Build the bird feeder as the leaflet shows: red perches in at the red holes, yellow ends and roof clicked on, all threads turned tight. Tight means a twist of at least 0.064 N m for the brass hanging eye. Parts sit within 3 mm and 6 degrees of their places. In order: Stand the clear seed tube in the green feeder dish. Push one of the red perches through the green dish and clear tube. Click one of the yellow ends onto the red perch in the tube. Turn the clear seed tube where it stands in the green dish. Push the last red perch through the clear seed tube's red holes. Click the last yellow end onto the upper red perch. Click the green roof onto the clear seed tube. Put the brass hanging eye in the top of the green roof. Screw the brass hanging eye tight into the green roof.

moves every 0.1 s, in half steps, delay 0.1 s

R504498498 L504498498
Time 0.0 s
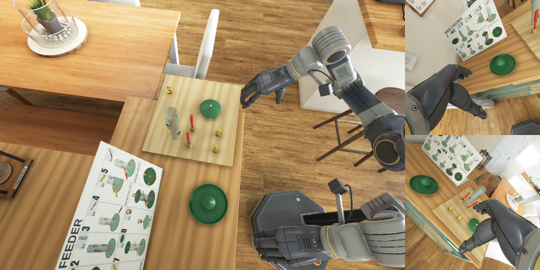C566 R551637342500600500401500489096t515488623i521606624m504606625r487607622l472604602e630638365 L553646244500600500599500511096t515512623i521394624m504394625r487393622l472396602e633647256

L501498497
L499494498501500502500
R501498497 L495484498500500506500
L492474497500502511500e487508495
L488466496502502514500e476510490
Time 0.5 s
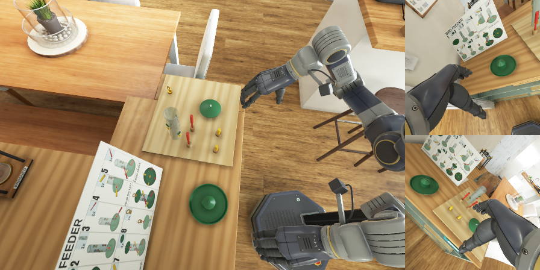C566 R552637342500600500401500489096t515488623i521606624m504606625r487607622l472604602e630638365 L552644244498600500599502511096t515512623i521394624m504394625r487393622l472396602e633646256

L485460495501502517500e474510489
L483450496500504520500e472506490
L484442498499504524500e469508487
L485436500498506527500e463510483
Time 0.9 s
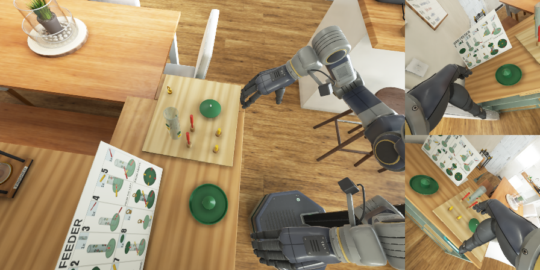C566 R551637342500600500401500489096t515488623i521606624m504606625r487607622l472604602e630638365 L548635243485599500599515509096t515512623i521394624m504394625r487393622l472396602e627648254

L487432501496508528500e457510481
L491428504495510530500e456510477
L494428507492510532500e454512472
L498430512490512532500e452512468
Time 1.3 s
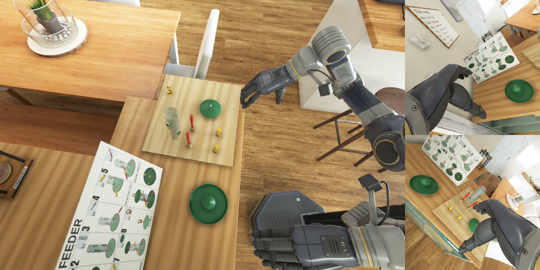C566 R551637342500600500401500489096t515488623i521606624m504606625r487607622l472604602e630638365 L544622244467594499594533504096t515512623i521394624m504394625r487393622l472396602e618650250

L505436517485514532500e450512464
L510442524483514531500e451512460
L514450529480516530500e452512457
L518462534476518530500e452512453
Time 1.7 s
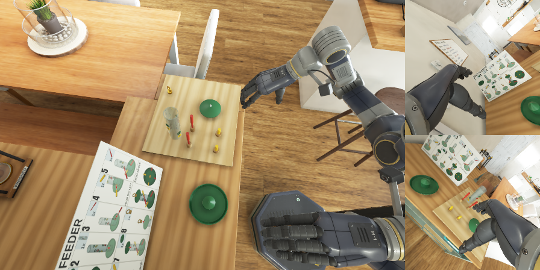C566 R551637342500600500401500489096t515488623i521606624m504606625r487607622l472604602e630638365 L543606248445583494583555490096t515512623i521394624m504394625r487393622l472396602e607653242

L520476537472520527500e455512449
L522490543471520523500e457508449
L526504548467520520500e461506447
L526518552465520519500e465506447
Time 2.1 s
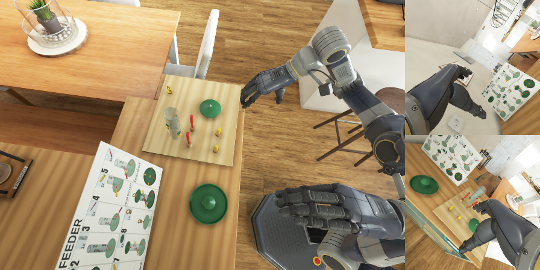C566 R551637342500600500401500489096t515488623i521606624m504606625r487607622l472604602e630638365 L546599257425565487565567464096t515512623i521394624m504394625r487393622l472396602e597655231

L526532552463520515500e468506448
L524546546463520511500e470504450
L521558541464520508500e475502450
L521568535463518505500e477502451
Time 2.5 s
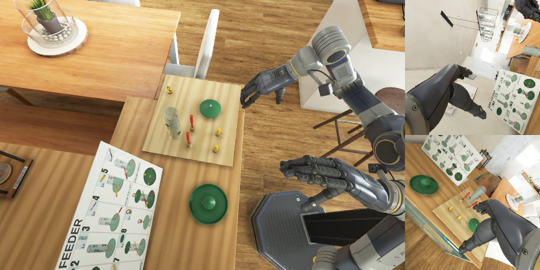C566 R551637342500600500401500489096t515488623i521606624m504606625r487607622l472604602e630638365 L551605269416551482549559437096t515512623i521394624m504394625r487393622l472396602e589656219

L520578528462516503500e481500454
L517582521463514500500e483502455
L514584514466514497500e487500458
L513584505468512496500e488500460
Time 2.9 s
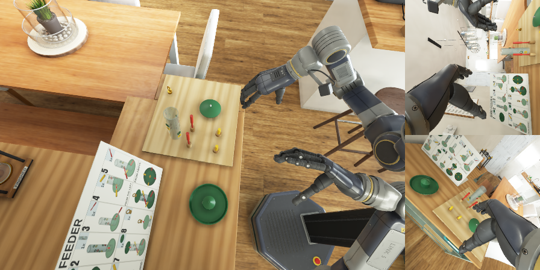C566 R551637342500600500401500489096t515488623i521606624m504606625r487607622l472604602e630638365 L554622275412543479539539416096t515512623i521394624m504394625r487393622l472396602e585656209

L513580499470510495500e492500464
L513574495474508494500e493500468
L512568493478508494500e495500472
L511560489480506493500e494500476
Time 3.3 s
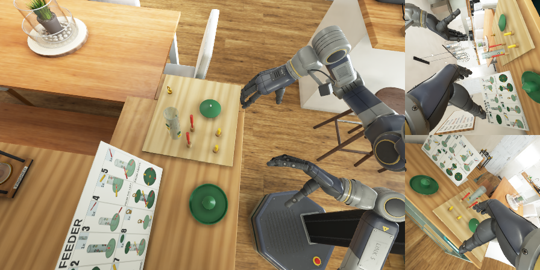C566 R551637342500600500401500489096t515488623i521606624m504606625r487607622l472604602e630638365 L556638276412540477533519408096t515512623i521394624m504394625r487393622l472396602e583656200

L510550487482504494500e497500482
L509538490488504496500e498500486
L508528492492502497500e500500489
L504516494495502498500e500498494
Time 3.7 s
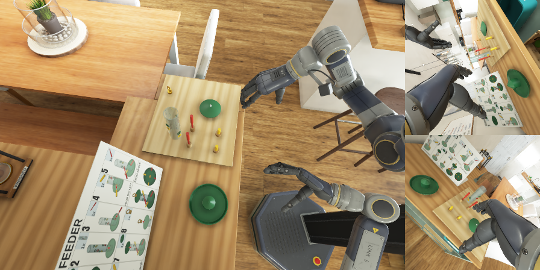C566 R551637342500600500401500489096t515488623i521606624m504606625r487607622l472604602e630638365 L558652274412540474529503404096t515512623i521394624m504394625r487393622l472396602e582657195

hold
hold
L504498498
hold
hold
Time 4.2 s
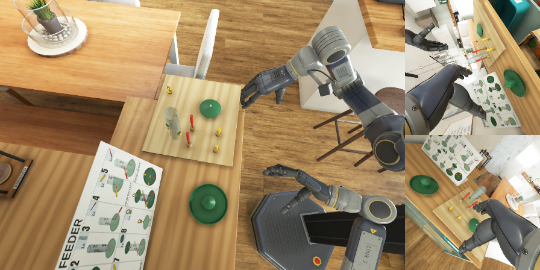C566 R551637342500600500401500489096t515488623i521606624m504606625r487607622l472604602e630638365 L559655273412541474528500404096t515512623i521394624m504394625r487393622l472396602e582657194

L505498496
hold
hold
L504498498
B501497500
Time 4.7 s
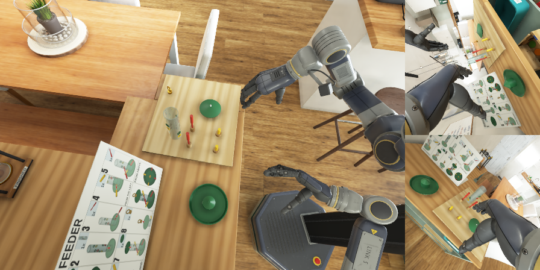C566 R551637342500600500401500489096t515488623i521606624m504606625r487607622l472604602e630638365 L559654273412541474528500404096t515512623i521394624m504394625r487393622l472396602e582657194

B503490500
B505481499
B507472499
B510463499
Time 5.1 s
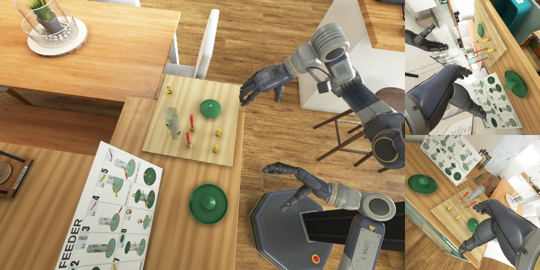C566 R551636343500600500401500489096t515488623i521606624m504606625r487607622l472604602e629638369 L558654275412541474528501404096t515512623i521394624m504394625r487393622l472396602e580657199

B512456499
B513451499
B514447499
B515445498
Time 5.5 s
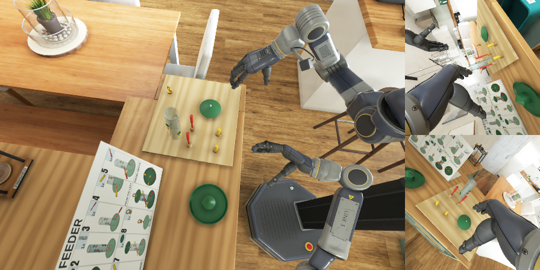C566 R544637362500600500401500489096t515488623i521606624m504606625r487607622l472604602e622638387 L552654293412541475528500404096t515512623i521394624m504394625r487393622l472396602e573657217

B515444498
B514445498
B514447499
B513451499
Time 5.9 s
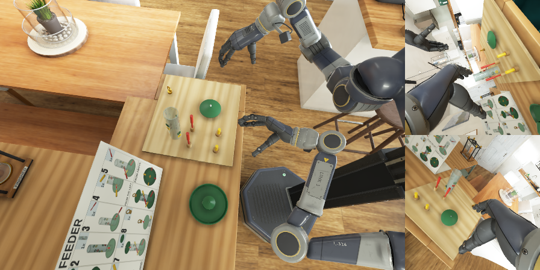C566 R534637390500600500401500490096t515488623i521606624m504606625r487607622l472604602e614638412 L541654321412541475527500404096t515512623i521394624m504394625r487393622l472396602e564657242

B511456499
B510463499
B508471499
B505480499
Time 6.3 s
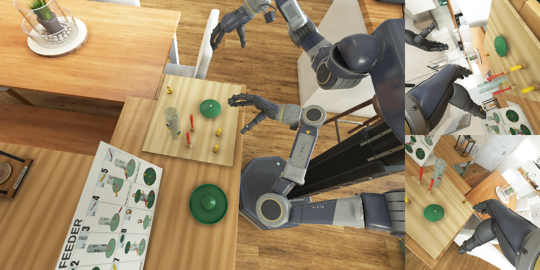C566 R528637408500600500401500490096t515488623i521606624m504606625r487607622l472604602e607638431 L535655339412541475527500404096t515512623i521394624m504394625r487393622l472396602e556657261

B503489500
L504498494500500500500
hold
hold
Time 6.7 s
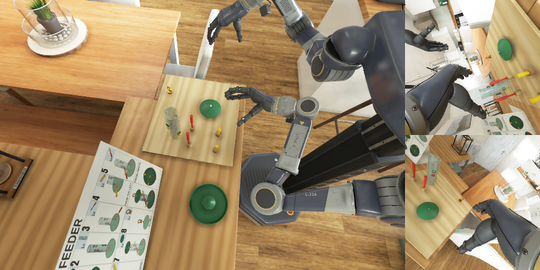C566 R525637415500600500401500490096t515488623i521606624m504606625r487607622l472604602e605637437 L532654346412541475527500404096t515512623i521394624m504394625r487393622l472396602e554657267

hold
hold
hold
hold
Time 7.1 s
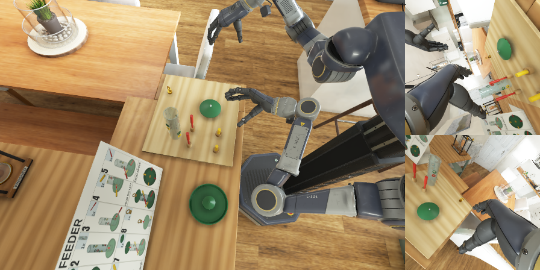C566 R526636414500600500401500490096t515488623i521606624m504606625r487607622l472604602e605638437 L532654346412541475527500404096t515512623i521394624m504394625r487393622l472396602e554657267

hold
R503498497 E501500
E517501
E546502
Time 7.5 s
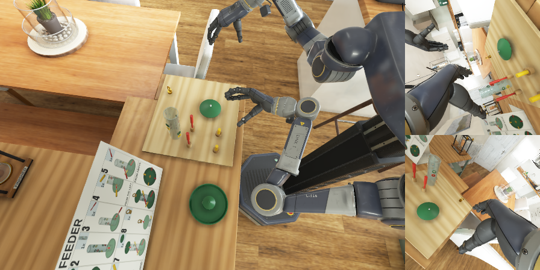C566 R525637415500600500400500490096t515488623i521606624m504606625r487607622l472604602e605638437 L532654346412541475527500404096t515512623i521394624m504394625r487393622l472396602e554657267

E577504
E597505
E598505
E578504
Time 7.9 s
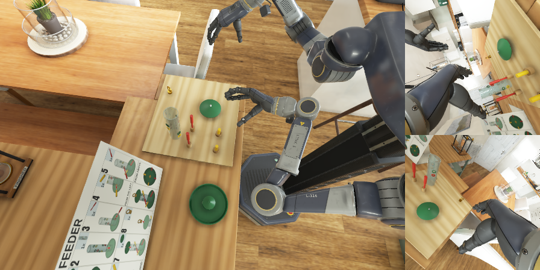C566 R525637415500600500400500490096t515488623i521606624m504606625r487607622l472604602e605638437 L532654346412541475527500404096t515512623i521394624m504394625r487393622l472396602e554657267

hold
hold
hold
hold
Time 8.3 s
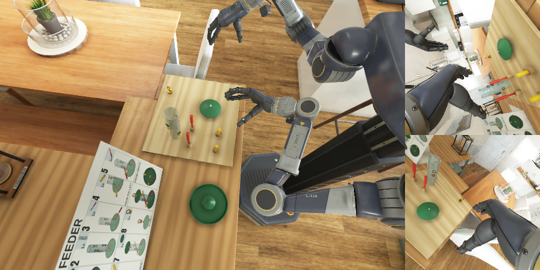C566 R525637415500600500400500490096t515488623i521606624m504606625r487607622l472604602e605638437 L532654346412541475527500404096t515512623i521394624m504394625r487393622l472396602e554657267

hold
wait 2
R477504464500486500500t500506501i500494501m500493500r500493500l500495503
R453512431500472500500t500512501i500488501m500488500r500488500l500491505
R443516417500466500500t500511501i500487501m500488500r500488500
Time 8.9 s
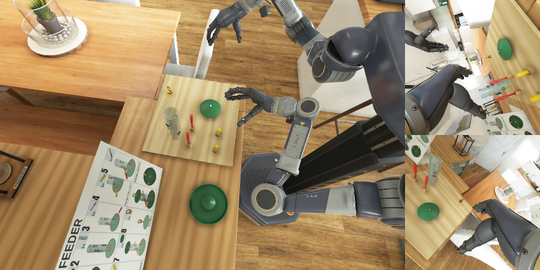C566 R523637412500600500401500486096t515489623i521604625m504605625r487605622l472604603e602638437 L532654346412541475527500404096t515512623i521394624m504394625r487393622l472396602e554657267

R443516417500466500500t500509500m500494500r500494500l501494503
R447516420500466502500t500507501i500498500r500494500l501495502e435496485
R449514420500466502500t500503500i500498500m500497500r500497500l500498501e438494483
R447514420500468502500t500506500i500498500m500498500r500496500l500497501
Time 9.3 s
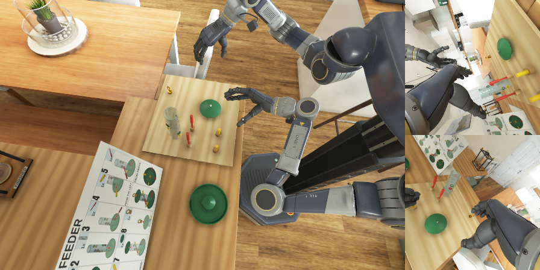C566 R510641394501600500408500460076t515502624i521592626m504594625r488594622l472594607e587638434 L532655346412541475527500404096t515512623i521394624m504394625r487393622l472396602e554657267

R445514420500468502500t500513500i500493500m500496500
R445514420500466500500t500501500i500499500m500499500
R447516420500466500500t500497500m500498500
R447516420500468502500i500502500
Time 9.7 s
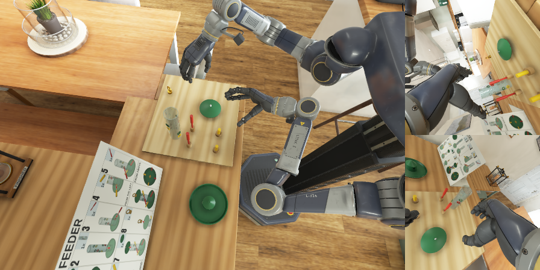C566 R497645376501600500422501438062t515511625i521587626m504591625r488590622l472591608e571636427 L532654346412541475527500404096t515512623i521394624m504394625r487393622l472396602e554657267

R446514422500468502500e438488455
R446514422500468502500m500499500e437484449
R447514420500466502500t500499500e436486438
R447514420500466502500e437486431
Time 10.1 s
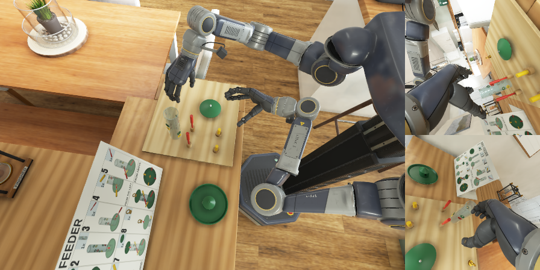C566 R485649359500600500440501420069t515505625i521589626m504590625r488590622l472591608e556634416 L532654346412541475527500404096t515512623i521394624m504394625r487393622l472396602e554657267

R452514425500470502500e443484429
R472508454500482502500
R494500485
hold
